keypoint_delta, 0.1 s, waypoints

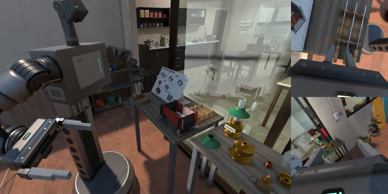R -172 243 228, 99 17 -2, -6 21 -98, 110. L -72 552 1282, 21 89 -39, -88 0 -47, 30. Base. Camera 634, -2 45 89, 100 4 0

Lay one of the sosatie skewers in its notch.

R501501500 L498502502501500501501500501 B499500500
